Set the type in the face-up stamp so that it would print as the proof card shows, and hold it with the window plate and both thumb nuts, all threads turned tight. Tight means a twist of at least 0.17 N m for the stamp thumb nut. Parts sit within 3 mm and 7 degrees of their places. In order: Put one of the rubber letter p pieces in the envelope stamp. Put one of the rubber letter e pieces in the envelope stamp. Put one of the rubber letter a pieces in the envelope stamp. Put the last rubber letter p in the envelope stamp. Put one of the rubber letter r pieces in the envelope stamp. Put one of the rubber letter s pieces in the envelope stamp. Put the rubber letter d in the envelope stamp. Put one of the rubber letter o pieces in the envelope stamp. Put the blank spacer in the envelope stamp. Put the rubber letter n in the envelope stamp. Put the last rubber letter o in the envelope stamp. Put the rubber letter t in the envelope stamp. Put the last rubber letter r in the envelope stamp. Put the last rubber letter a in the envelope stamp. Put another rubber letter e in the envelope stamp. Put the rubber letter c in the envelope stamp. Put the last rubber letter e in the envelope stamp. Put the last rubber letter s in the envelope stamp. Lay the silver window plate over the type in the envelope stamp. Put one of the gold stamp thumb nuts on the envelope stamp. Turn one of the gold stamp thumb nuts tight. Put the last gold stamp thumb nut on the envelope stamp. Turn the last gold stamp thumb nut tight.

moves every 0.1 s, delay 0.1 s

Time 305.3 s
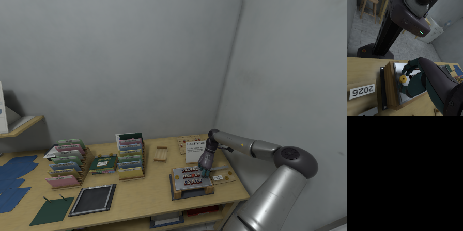C533 R550670352497600499453498412034t515522624i524571625m506572625r490541560l478540555e597583308

R500498499r500500504l500500503
R500493499r500500502l500500502
R500488499r500500502e503500497
R499485499501500499500r500500502e504500495
R499486499501500497500l501500501e504501496
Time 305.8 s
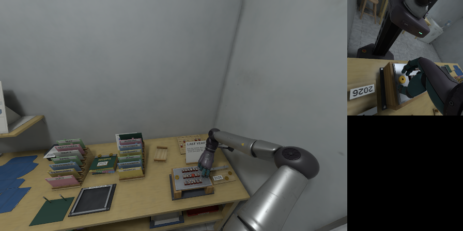C533 R550668352498600499453498412035t515522624i524571625m506572625r490541565l478540559e598583307

R499490499r500499501
hold
hold
hold
hold
hold
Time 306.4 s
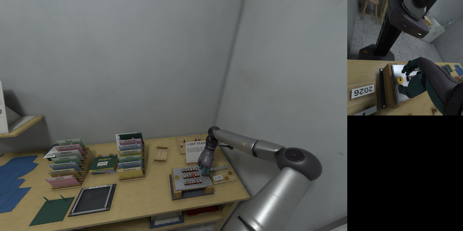C533 R550665352500600500453500412035t515522624i524571625m506572625r490540566l479540559e598583307

hold
R500502499
R500505500501500500500
R500508500
R500510499
R500510499
R500509499
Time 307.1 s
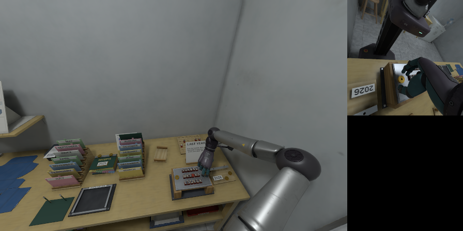C533 R550668352500600500453500412035t515522624i524571625m506572625r490540566l479540559e599584307

R500507499
hold
hold
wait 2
R499494499
R499489499
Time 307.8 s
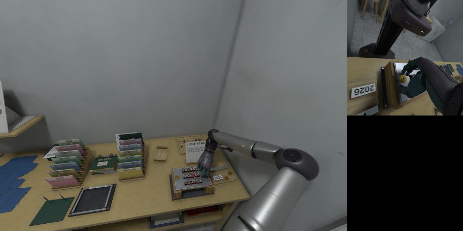C533 R550670352500600500453500412035t515522624i524571625m506572625r490540566l479540559e599585308

R499485499
R500485499
R500489499
hold
hold
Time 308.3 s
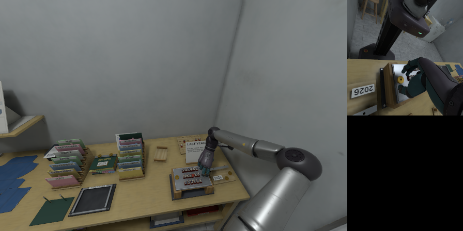C533 R550665352500600500453500412035t515522624i524571625m506572625r490540566l479540559e598582306

hold
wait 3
R500502499
R500505499
R500509499
R499511499
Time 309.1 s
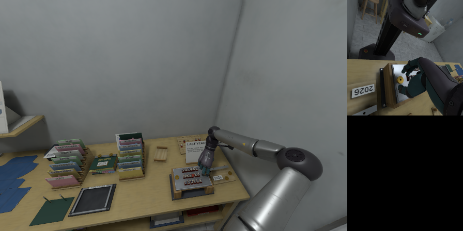C533 R550666352500600500453500412035t515522624i524571625m506572625r490540566l479540559e598583307

R499511499
R499509499
R500506499
R500504499
hold
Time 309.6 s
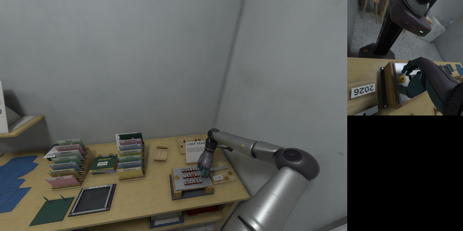C533 R550670352500600500453500412035t515522624i524571625m506572625r490540566l479540559e599584308

hold
hold
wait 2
R501499500 B499501500
R503499501 B499503500
R505499501 B498505500
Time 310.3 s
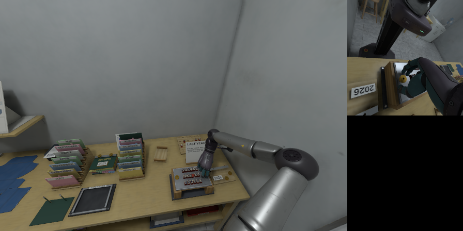C533 R550670352500600500453500412035t515522624i524571625m506572625r490540566l479540559e598585308

R506499502 B498506500
R508500503 B497508500
R510500504 B496509500
R512500505 B496510500
R514499506 B496511500
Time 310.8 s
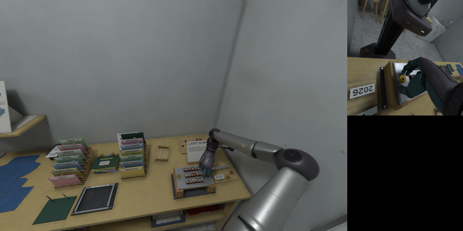C533 R553670354500600500453500412035t515522624i524571625m506572625r490540566l479540559e599585307

R516499507 B495512500
R516499508 B495514500
R517499507 B494514501
R518500508 B494515501
R519500508 B494515500
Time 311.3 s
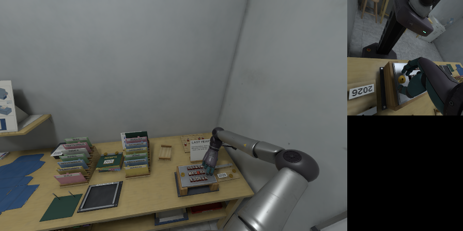C533 R559670357500600500453500412035t515522624i524571625m506572625r490540566l479540559e599587307

R520500509 B494516500
R520499509 B494516500
R520499509 B494516500
R521499509 B494516500
R521500509 B494516500
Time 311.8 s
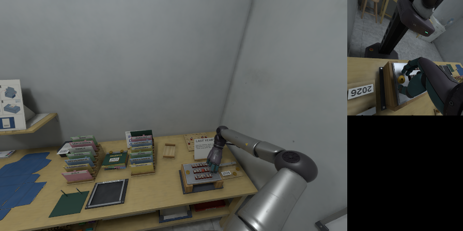C533 R567670361500600500453500412035t515522624i524571625m506572625r490540566l479540559e600588308

R520500509 B494516500
R519499508 B494515500
R518499508 B494514501
R518499507 B495514501
R517500507 B495513500
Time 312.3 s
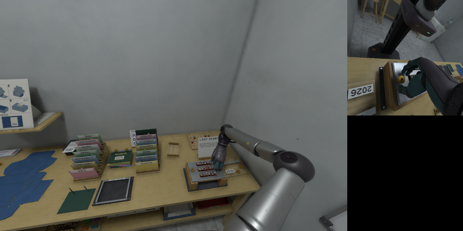C533 R574670365500600500453500412035t515522624i524571625m506572625r490540566l479540559e600591309

R515500507 B496512500
R514500506 B496510500
R513499505 B497509500
R511499505 B497508500
R509499504 B497507500
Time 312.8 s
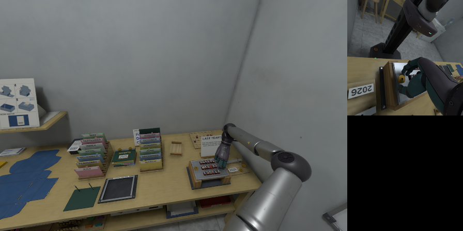C533 R580670368500600500453500412035t515522624i524571625m506572625r490540566l479540559e600592311

R506499503 B498505500
R505499501 B499503500
B499502500
R502500500
hold
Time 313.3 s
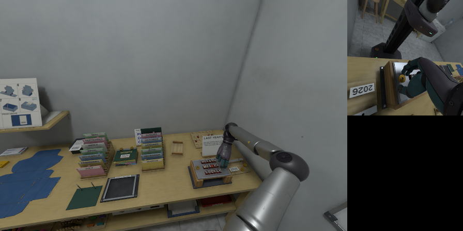C533 R583670369500600500453500412035t515522624i524571625m506572625r490540566l479540559e601593311

hold
hold
hold
R499497498500479500500
R499495498500457500500
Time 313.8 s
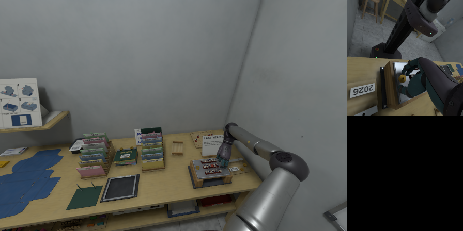C533 R583670369500600500455500410035t515522624i524571625m506572625r490540566l479540559e600593312

R498492498500438500500e476480515
R499491499500431499500e468464511
R500491498500428499500e470459503
R500493498499428499500
R500495497499427499500
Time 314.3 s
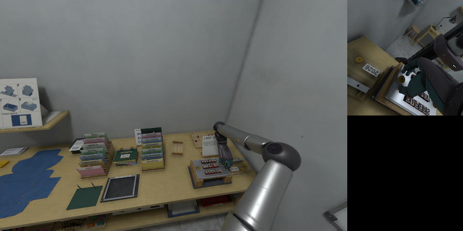C533 R583668368500600501540501408035t515522624i524571625m506572625r490540566l479540559e591582314

R500497498499427499500
R500498498499427500500
R500499498499427500500
R499502498500427500500e511476458
R499504498500427499500
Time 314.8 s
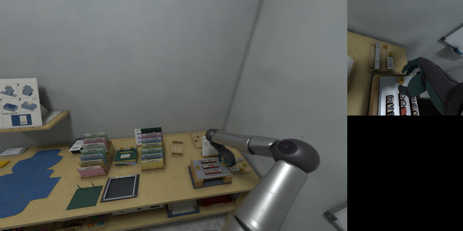C533 R583667368499600500598501481035t515522624i524571625m506572625r490540566l479540559e591571303

R499507498500427499500
R499508498500427499500t500504500i499496500m501494500e521490446
R498506498500427500500t500502500i499500500m500499500e524496441
R498503498500431500500t501513498i499495499m500494498r500500498l500500499e524500442
R499500498501449500500t500503501i500497501m500495500r500500501l500499500
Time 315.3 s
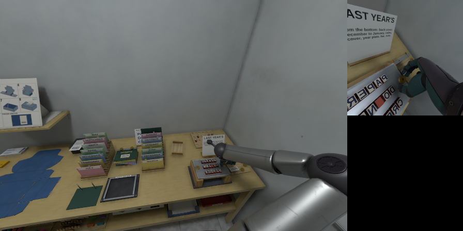C533 R583670368500600499572501570028t516526623i523569625m506569625r490540565l479540559e599567284

R500499498502470500500i500498501m500496501r500500501
Rt499494501i500498501m500497501r500500501l500500501
Rt500503499i500498499
R500499500t501518495i499491498m500493497r500500498l500501498
Rt503531489i498486495m499487494r500500497l501500497
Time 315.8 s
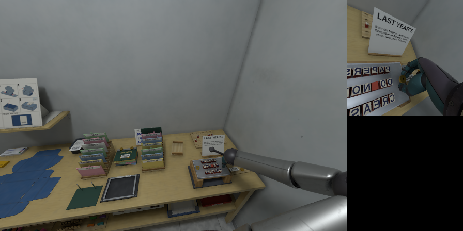C533 R583670368500600501551499586018t515531623i523565625m506563625r490540566l478539559e602567277

Rt504532486i498484494m499484492r500500497l501501497
R500499500500504500500t504529487m499486493r500500497l501501498
R500500500500522500500t503528488i498485495r500500497l501500498
R500500500500544500500t503525489i498486495m500487494r500500497l500500498
R500500501500562500500t502523491i498487496m501488495r500500497l500500498e482503554
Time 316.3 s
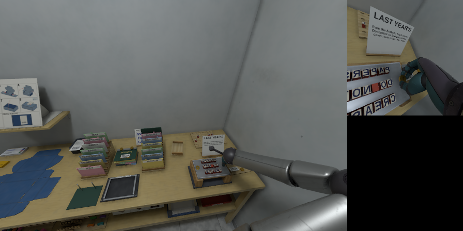C533 R583670368499600500565500576015t515533623i524564625m505562624r490540561l479540555e600567281

R500499501500571500500t502520493i498488496m501490496r500501497l500500498
R500499501500574499500t502518494i498490497m501491497l500501498
R500500500499575499500t503516495i498492498m500493498r500501498l500501498e482521560
R500500500499576499500t503515495i499494498r500501498l500501498
R500500500499576499500t503513496i499496499m500495498
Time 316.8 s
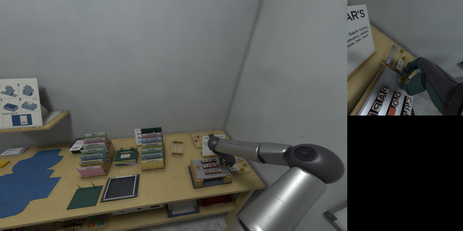C533 R583670369499600501600501492016t514531624i524562625m506562625r490541557l478541552e593572303

R500500500499576499500t503512497m500496498r500501499l500501499
R500500500499576499500r499501499e495532534
R501500500499576500500t504514496m500494497
R501500499499576500500r500501499
R501500499499576500500i499494498
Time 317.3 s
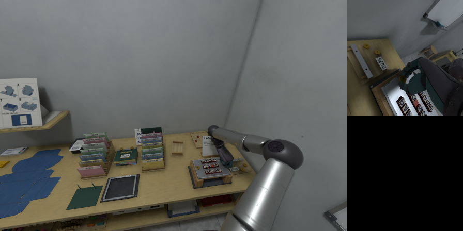C533 R583670369500600501547501412017t514531624i524563625m506563625r490542556l478542551e591582315

R502500499499576500500t504515496
R502500499500576501500t503515495i499493498m500493498
R502500499500576501500t503516495
R502500498500576501500e531510471
R502500498500576501500e543518457
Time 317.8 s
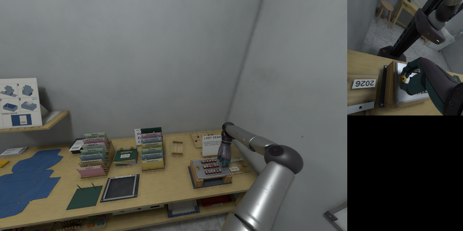C533 R583670369501600501452501413016t515532624i524563625m506563625r490543556l478542551e597588312

R502500497500576501500e552527443
R501500497500577501500e555535431
R501500497500577501500t504514496e552541423
R501499497500577501500e540527421
R501499497501577501500e528513422
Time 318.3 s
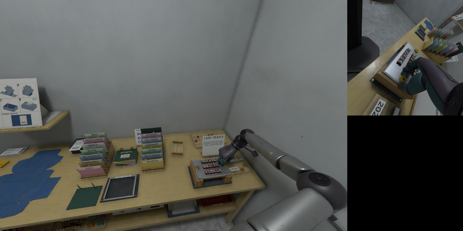C533 R583670368502600500400501493016t515532624i524563625m506563625r490543556l478542551e616599289

R500499497501577501500e514491428
R500500497502576501500
R499500497502573501500t502509497i499495498m500495498
R499500497502556501500t500503499i499498499m500498499
R499500497502536501500t499499500i500501500m500501500
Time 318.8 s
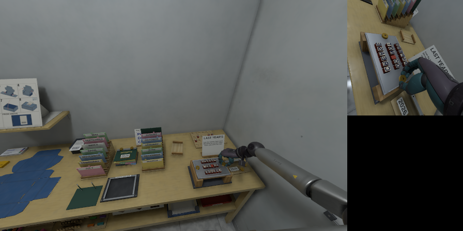C533 R584670369501600499437501578017t516532624i524564625m506564625r490543556l478542551e616587268

Rt500497500i500503500m500503500
Rt500495500i500505500m500505500
Rt501491500i500508500m500508500r500498504l501498503
Rt500493500i500505500r500499504l500499503
Rm500503500r500498507l500499504
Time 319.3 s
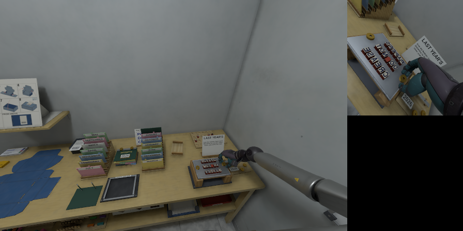C533 R583670368500600500450500587034t515523624i524572625m506572625r490541559l478541553e614581267

Rl500499502
Rt500499501m500499500r500500504l501498504
R499499500r500500502
R499498500500488500500r500500502l501499503
R499496500500467500500r500500502
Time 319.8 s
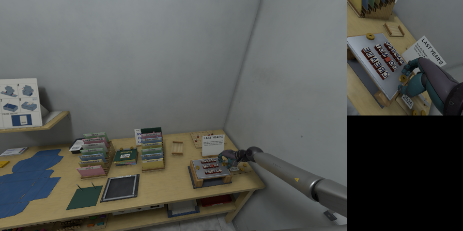C533 R583670368500600500448500586036t515521625i524572625m506572625r490540565l479539558e614582267

R500494500500446500500l500500502
R501492500500433500500r500500501
R501492500500427501500
R499493500500425501500
R499495501499424501500
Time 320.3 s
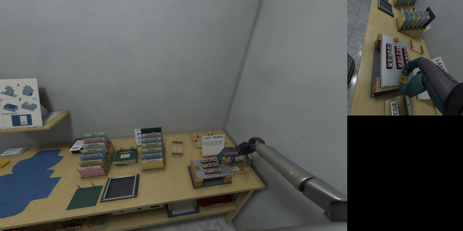C533 R584668368501600501402501522036t515521625i524572625m506572625r490540566l479539560e620603279

R499496501499424500500
R498497501499424500500
R498498500499424500500
R497498500499424500500e463481558
R498498500499423499500e455458550
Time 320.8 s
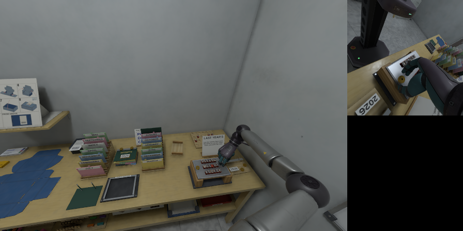C533 R584668368499600501429501429036t515521625i524572625m506572625r490540566l479539560e611607303

R498497500499424499500e448440542
R498497500499424499500e447438532
R499497499499424499500e450440520
R499497499499424499500
R499498498499424499500
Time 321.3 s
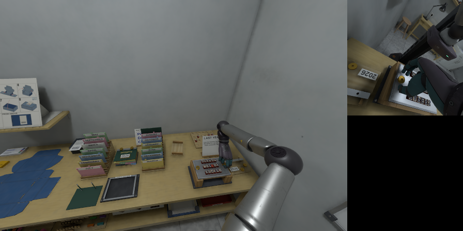C533 R583667369500600501522501402036t515521625i524572625m506572625r490540566l479539560e593585315

R499498498499424499500
R499499498499424500500
R499499498499424500500
R499500498500424500500
R498503498500425499500
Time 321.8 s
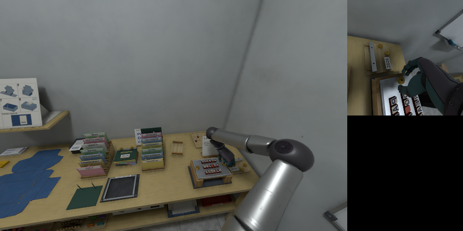C533 R583667369499600500594501467036t515521625i524572625m506572625r490540566l479539560e591573306

R498506497500425499500e516480451
R498508497500425499500e521487447
R499508497500424500500t500506500i500490500m500495500e524492441
R499505497500424500500e525496437
R499501497501436500500t500506500i500496500m500495500e520499445
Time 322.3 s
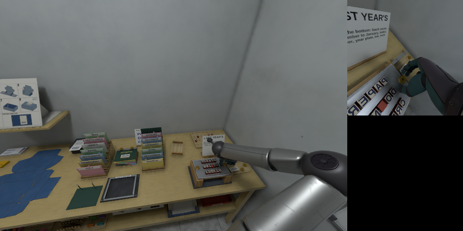C533 R583670368500600499579501561026t515526625i524565625m506568625r490540566l479539560e599568286

R499499498501458500500t500505500i500497500m500495500
Rt500503499i499498500m500499500
R499499500501492500500t501513496i498491498m500495498r500500498l500501498
Rt501517494i498490496m499493496r500500497l501500497
R500499499t502517494i499489496l501500497
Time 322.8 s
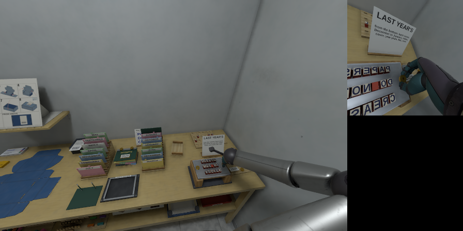C533 R583670368500600500551500586017t515532624i523564625m506564624r490541564l479539558e602568277

R500499499t502514496i499491497m500494498r500500497l501501497
R500499499500512500500t503516495i498489497m500494498r500500497l501500497
R500499500500533500500t502516494l500500498
R499499500500554500500t502517494i498488496m500492497r500500497l500500498e485502546
R499499501500567500500i498488497m500493498l500500498
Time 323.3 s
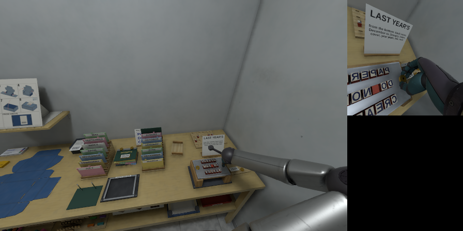C533 R583671368500600500571500571016t514532623i524564625m506563624r491540560l479539554e600567283

R500499501500573500500t504519494i498487497r499500497l500501498
R500499500500575499500t505521493i498487496m500493497l500501498e480518561
R500499500500576499500m500493497r500501498
R500499500499576499500t505519494i498490497m500495498l500501499
R500499500499576499500t505516495i499492498m500496499
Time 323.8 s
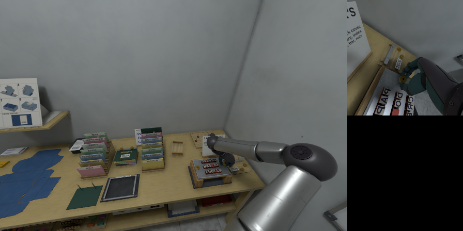C533 R583670369499600501598501481016t513531624i524561625m506562624r490541557l479541552e593573305

R500499500499576500500t506514496i499494498m500497499r499501499l500501499e493530537
R500499499499576500500t506513497
R501500499499576500500t505511497i499495498m500497499r500501499
R501499499499575500500t504510497r500502499
R501499499500575500500m500498499
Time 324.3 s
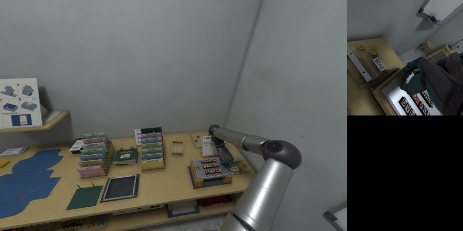C533 R583670369500600501537500407017t514531624i524562625m506563625r490542556l478542551e591584315

R501499499500576501500t504511497
R502500499500576501500t504513496i498493498m500496498
R502500499500576501500t504515495i498492497m500495498e527511477
R502500499500576501500t504516495e537515464
R502500498500576501500t504517495i498490497m500494498e548524449
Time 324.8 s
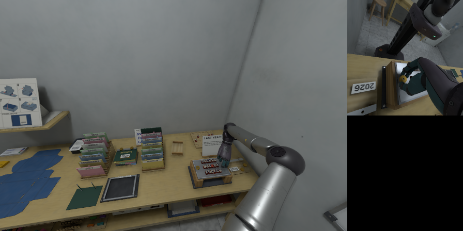C533 R583671369501600501443501418017t515531624i524562625m506563624r490543556l478542551e599589311

R501500498500577501500t504518494m500493498e554533436
R501499498500577501500t505519494i498489497e554539426
R501499498501577501500e547536420
R501498498501577501500
R500499498502577501500t505517495i498490497e517491426
